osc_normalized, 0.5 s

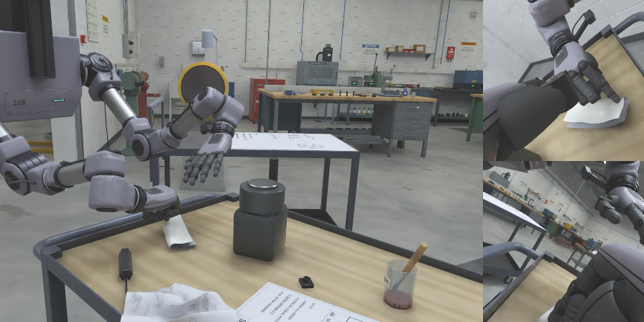R 568 50 874, -6 50 -86, 11 86 49, 0, tips 21 44 80, 20 45 124, 5 43 75, -11 40 66, -27 38 60. L 622 157 954, 17 -8 -98, -17 98 -10, 42, tips 56 -91 68, 30 -143 97, 5 -153 102, -20 -145 97, -44 -122 85. Base. Camera 1282 -643 1267, -56 80 -23, 81 58 3

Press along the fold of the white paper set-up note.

[-0.005, 0.007, -0.128, 0.000, 0.000, 0.000, 1.00, 0.000, 0.000, 0.000, 0.000, 0.000, 0.000, 0.000, 0.000, 0.000, 0.000, 0.000, 0.000, 0.000, 0.000, 0.000, 0.000, 0.000, 0.000, 0.000, 0.000, 0.000, 0.14, 0.000, 0.000, 0.000, 0.000, 0.000, 0.000, 0.000, 0.000, 0.000, 0.000, 0.000, 0.000, 0.000, 0.000, 0.000, 0.000, 0.000, 0.000]
